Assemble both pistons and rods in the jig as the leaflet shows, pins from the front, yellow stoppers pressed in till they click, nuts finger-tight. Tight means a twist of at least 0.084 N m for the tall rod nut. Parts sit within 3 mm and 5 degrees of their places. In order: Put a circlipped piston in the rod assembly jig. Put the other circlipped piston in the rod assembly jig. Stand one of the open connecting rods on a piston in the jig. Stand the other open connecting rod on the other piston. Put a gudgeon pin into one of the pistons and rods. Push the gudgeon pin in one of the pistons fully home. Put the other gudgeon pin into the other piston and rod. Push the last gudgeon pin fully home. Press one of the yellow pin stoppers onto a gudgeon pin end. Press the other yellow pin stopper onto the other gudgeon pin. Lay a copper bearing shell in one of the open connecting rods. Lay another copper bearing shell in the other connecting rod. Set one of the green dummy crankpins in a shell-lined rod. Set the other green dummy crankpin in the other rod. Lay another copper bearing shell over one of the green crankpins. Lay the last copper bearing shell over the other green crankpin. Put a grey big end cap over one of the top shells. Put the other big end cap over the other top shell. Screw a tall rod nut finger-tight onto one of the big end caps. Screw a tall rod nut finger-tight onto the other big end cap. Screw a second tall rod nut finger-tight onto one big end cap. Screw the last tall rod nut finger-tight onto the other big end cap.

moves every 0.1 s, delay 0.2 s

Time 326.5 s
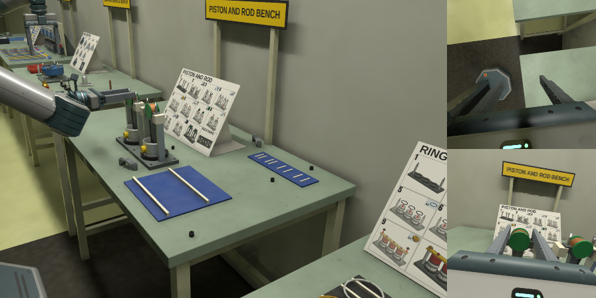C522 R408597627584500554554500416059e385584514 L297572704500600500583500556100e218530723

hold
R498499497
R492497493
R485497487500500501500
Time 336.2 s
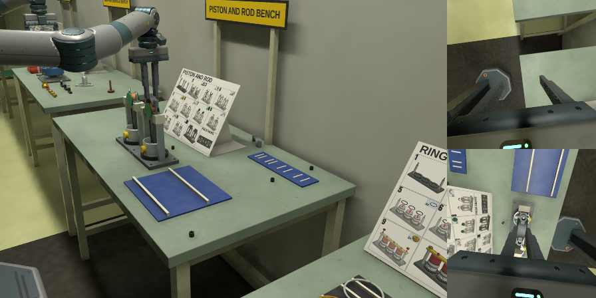C522 R433592590500600500416500446022e397538513 L297572704500600500583500556100e218529723

R499506498
R499506498
R499506499
R499505499
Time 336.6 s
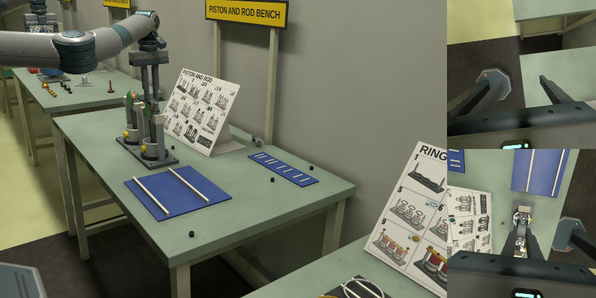C522 R433594590500600500416500446022e397540513 L297572704500600500583500556100e218529723

hold
hold
hold
hold
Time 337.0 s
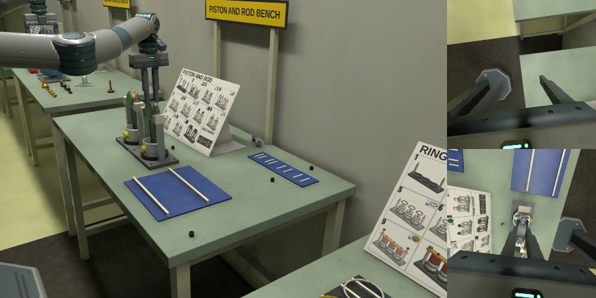C522 R433596590500600500416500446022e397541513 L297572704500600500583500556100e218529723

R499499499500500500514
R499499499500500500512
hold
hold
R499498499
